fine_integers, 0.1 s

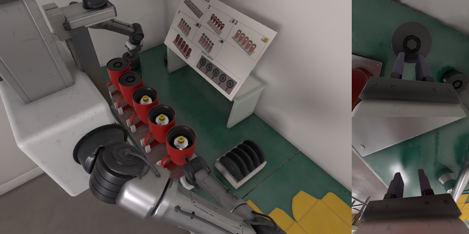R 280 -240 801, 0 0 -100, 99 -15 0, 36. L 504 637 891, -7 40 -92, 99 15 -1, 28. Base. Camera 19 -471 1691, 38 50 -78, 80 -59 0
27985,-23987,80117,23823,20448,5,3626,50405,63716,89094,-18292,-21194,-3736,2843,0,0,0

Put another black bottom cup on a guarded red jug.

28004,-23965,80112,23824,20448,6,3626,50399,63973,88997,-18324,-21167,-3764,2842,1,14,1
